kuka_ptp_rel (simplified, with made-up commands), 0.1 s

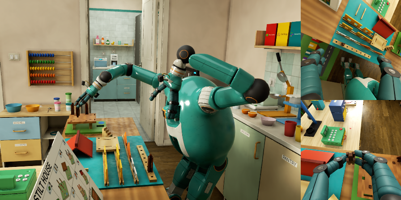R joints 106 84 -82 112 -117 59 -25, 617 -285 196, 71 -1 -71, -3 -100 -1, 14, tips 0 -16 144, 12 15 146, -12 15 146. L joints 131 113 -76 122 -58 89 -35, 366 318 316, 30 -23 -92, 16 -94 29, 126, tips 0 75 145, 12 -73 147, -12 -73 147. Torso joints 443. Base. Camera 841 1304 578, -39 -90 -21, -92 39 3

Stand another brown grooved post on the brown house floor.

R: PTP_REL {A1 -0.80, A2 -0.48, A3 -0.16, A4 -2.56, A5 -0.74, A6 0.42, A7 0.66}
R: GRIP(0.5)
